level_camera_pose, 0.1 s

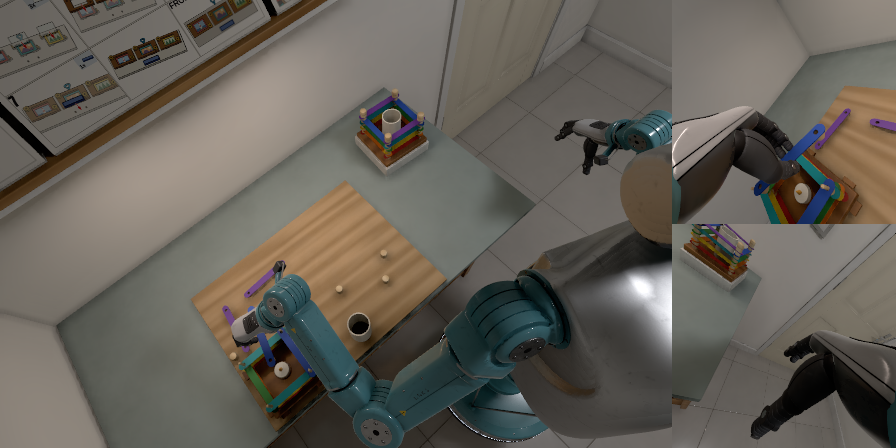R 514 901 611, 0 100 0, -32 0 95, 96, tips 15 -12 123, 21 106 124, 4 106 125. L -282 886 168, -3 100 -1, 93 3 38, 15, tips 15 -32 124, 21 -62 125, 4 -61 126. Base. Camera 1070, -11 89 44, 99 12 0
R628725403500600500468500595096t500500500i500500500m500500500 L429721292497600499593503538015t500500500i500500500m500500500 B500500500

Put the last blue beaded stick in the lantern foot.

L425720279496600498586504552000t500496499i500501500m500502499
